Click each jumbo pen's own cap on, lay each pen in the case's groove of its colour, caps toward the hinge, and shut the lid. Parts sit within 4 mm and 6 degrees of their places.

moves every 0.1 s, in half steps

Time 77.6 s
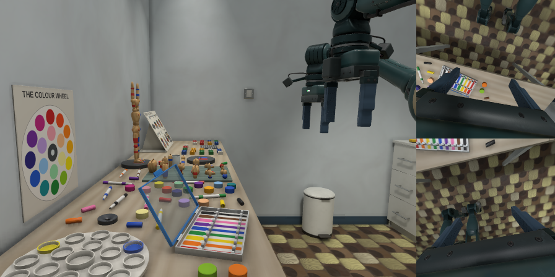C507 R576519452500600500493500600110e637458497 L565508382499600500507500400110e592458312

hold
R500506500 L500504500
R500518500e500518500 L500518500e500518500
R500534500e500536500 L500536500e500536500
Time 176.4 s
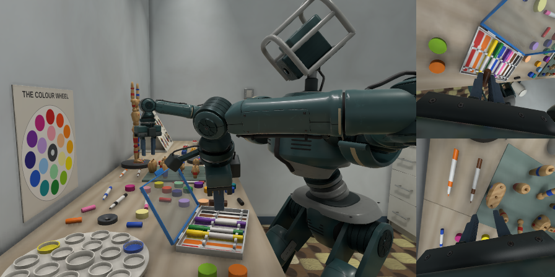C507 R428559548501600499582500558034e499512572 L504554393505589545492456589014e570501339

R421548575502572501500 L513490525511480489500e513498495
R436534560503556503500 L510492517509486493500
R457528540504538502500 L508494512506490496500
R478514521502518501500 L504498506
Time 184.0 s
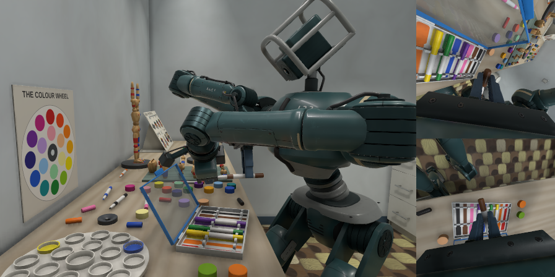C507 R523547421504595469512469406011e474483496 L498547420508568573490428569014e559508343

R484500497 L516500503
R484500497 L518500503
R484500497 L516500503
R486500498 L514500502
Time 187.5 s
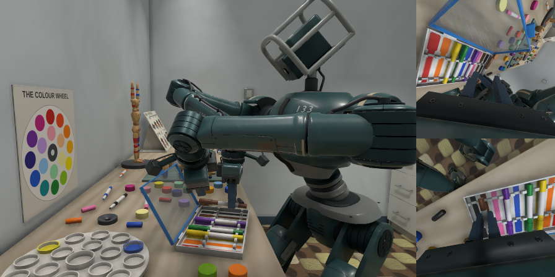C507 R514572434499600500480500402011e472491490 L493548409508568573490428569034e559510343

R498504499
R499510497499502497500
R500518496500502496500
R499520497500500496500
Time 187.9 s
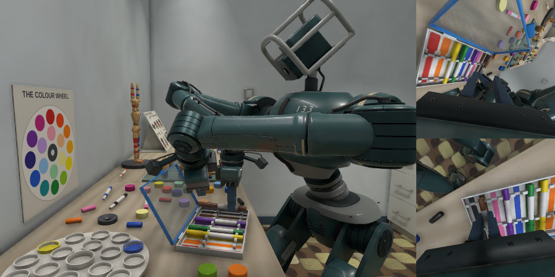C507 R514575434501600500479500402011e472492490 L493548409508568573490428569034e559510343

R501522498
R500520500e500506494
R500516500
R500510500499500502510
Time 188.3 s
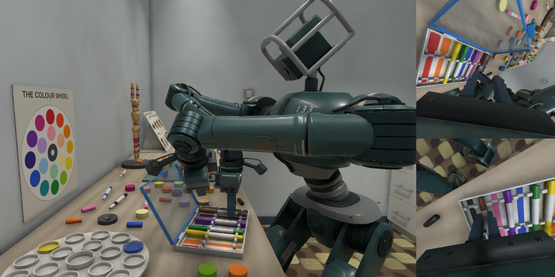C507 R514579434502600500480500402011e472494489 L493548409508568573490428569034e559510343

R500506500500500500505
hold
hold
hold
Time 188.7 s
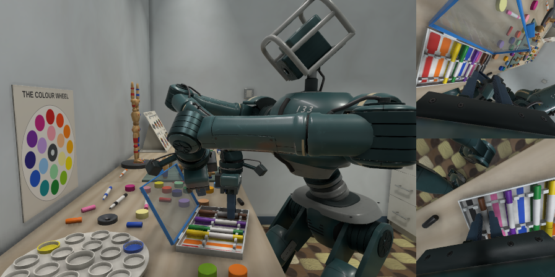C507 R514579434502600500480500402016e472495489 L493548409508568573490428569034e559510343

hold
hold
hold
R500494500
R500484500
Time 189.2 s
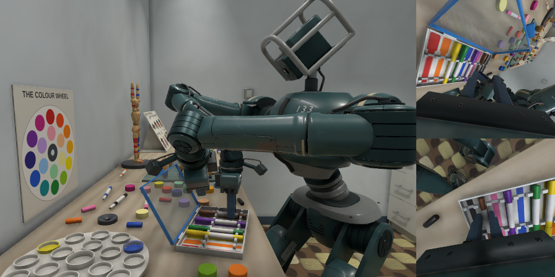C507 R514578434502600500480500402016e472495489 L493548409508568573490428569034e559510343

R496466505499506502500
R486452513499514502500
R469446532499534502500
R450446551501554503504e498466586
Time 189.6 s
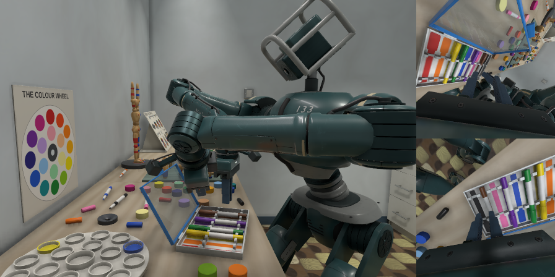C507 R509568438500600499462499407016e471490497 L493548409508568573490428569034e559510343

R434450568501572503500e503468610
R425456581501584503503e512476627
R420458586500590504500e518488631
R419458585500592504500e527496626
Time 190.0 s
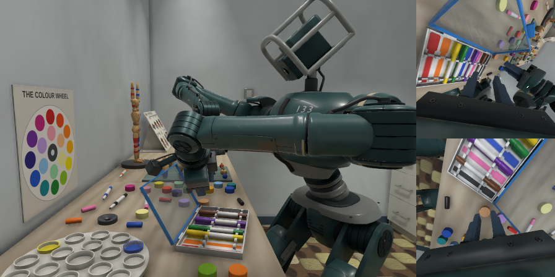C507 R493558455498600499416498446023e473485522 L493548409508568573490428569034e559510343

R416460586498592504500e536506621 L500500500
R416466586498592504500e539516612
R416476586498592504500e539528599
R416484586498592504503e539534588
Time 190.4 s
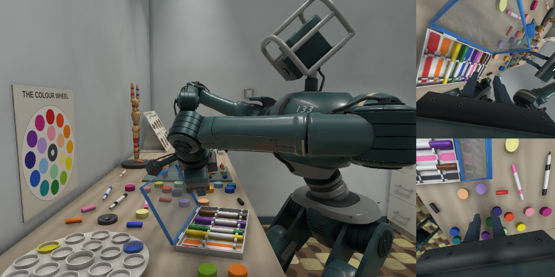C507 R478552471496600499400496503023e481488547 L493548409508568573490428569034e559510343

R416492586496590505500e538540575
R416498586496592505500e535550567
R416502586496592505500e531554554
R416502586496590505500
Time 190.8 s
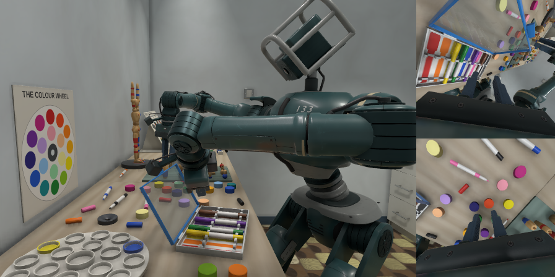C507 R458552492493600498430496571026e489499562 L493549409508568573490428569034e559510343

R413500587494592504500
R416498586492590503500
R416500586492590503500
R417504584492590503500
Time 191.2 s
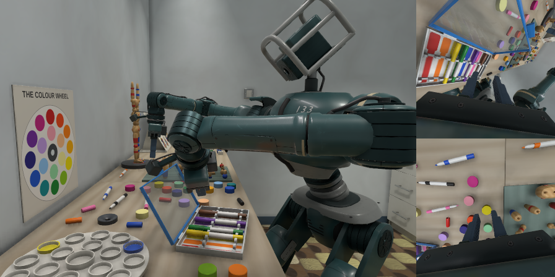C507 R443551509490600498481500598026e494506568 L493548409508568573490428569034e559510343

R416512586492592503500
R414518585491590505500
R414526585490590504500
R414532585490590504500
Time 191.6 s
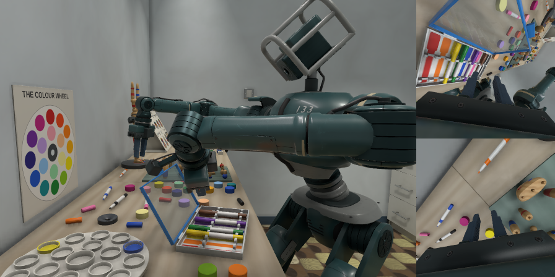C507 R423556530487599498554509584026e495508569 L493548409508568573490428569034e559510343

R414536585488590503500
R417536582488590503500
R421536579488586503500e468486467
R424532572488578503500
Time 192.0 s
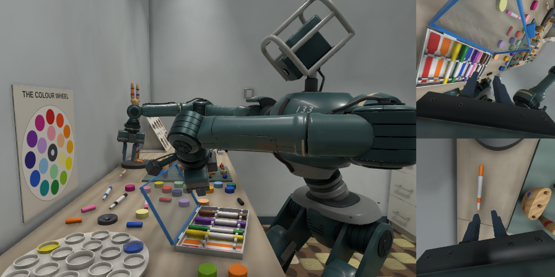C507 R406564547485599498593515534026e489507564 L493549409508568573490428569034e559510343

R439522557492560503500
R460516537495540502500
R478508517497520503500
hold
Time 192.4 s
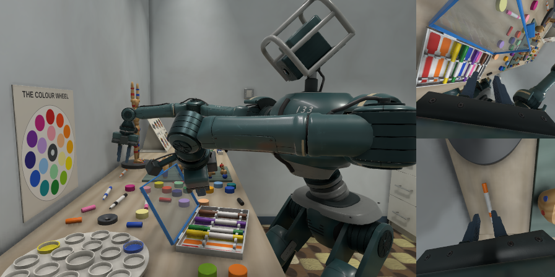C507 R399567554483598498598517508026e483506557 L493548409508568573490428569034e559510343

R498500499502500501500
hold
hold
R500510500
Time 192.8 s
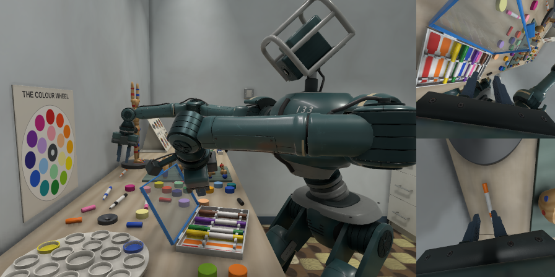C507 R399566554483598499598517508026e483506557 L493548409508568573490428569034e559510343

R500524500
R502540501
R502550501
R502548501
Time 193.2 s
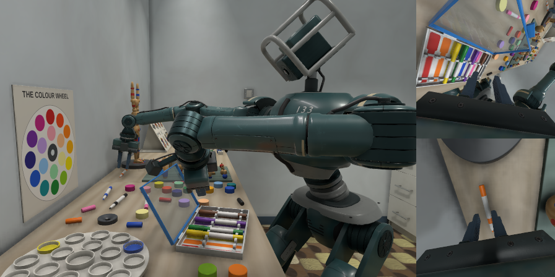C507 R399575555483598499598517508026e483509557 L493548409508568573490428569034e559510343

R500540500
R500526500
R500516500
hold
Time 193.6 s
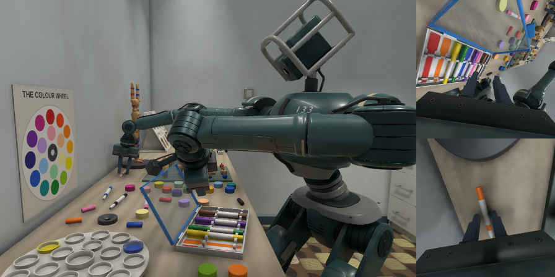C507 R399580555483598499598517509026e482511556 L493548409508568573490428569034e559510343

R500502500
R500502500500500500474
hold
hold
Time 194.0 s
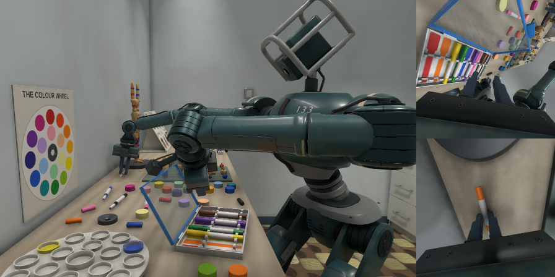C507 R399581555483598499598517509012e482511556 L493548409508568573490428569034e559510343

hold
hold
hold
R500488500 L493494497496506509500
R500472500 L483486493490514518500
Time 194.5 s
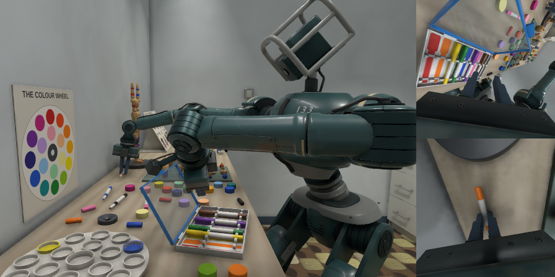C507 R399580555483598499598517509011e482511556 L493548409508569572493429570034e559509343

R503452497500494500500 L471472486485524531500
R508442491503484499500 L462464482479534539500
R517446479507466499500 L455460479475542544500
R527458468510446498500 L453458478474546546500e470456531
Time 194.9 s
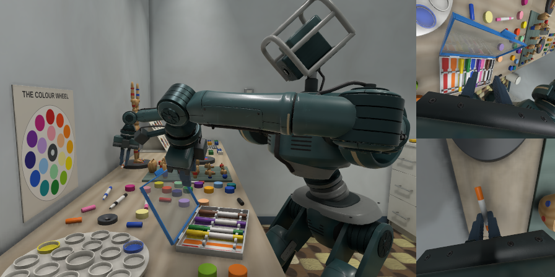C507 R401569552483599499596517521011e485508559 L485541405503580560527442577034e554504348

R533468458510430496500 L451462477473548543500e472462531
R537476453512422497500 L452468475470550540500e473466534
R541480450512418497500 L451480477469550537500
R543480451511416494500 L451488477468552534500
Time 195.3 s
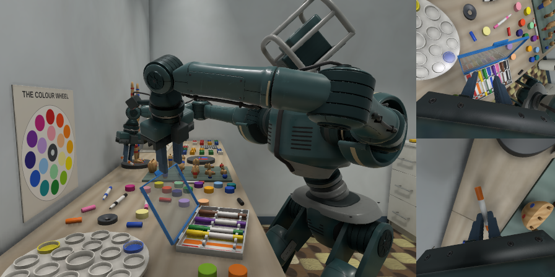C507 R409563543486599499571510570011e489507563 L475534400496591541567472568034e547496355

R541480448511416494500 L451494477467556532500
R541480450509416495500 L452498475466556529500
R541480450509416495500 L451500477465556526500
R541480450509416495500 L451502477464558524500
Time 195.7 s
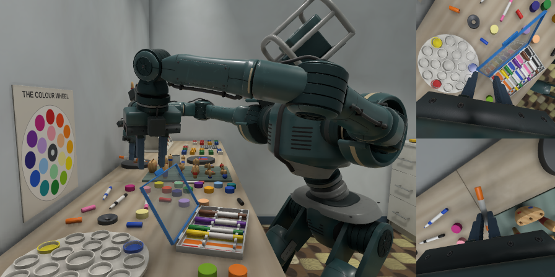C507 R418559532490600500516502599011e490507565 L465533395489597520592503538034e541493363

R541480450507416494500 L452506475464558519500
R541480450505414493500 L452510475463558517500
R541482450505416493500e496486494 L453520478460558513500
R539480449504416495500 L453532478459558511500
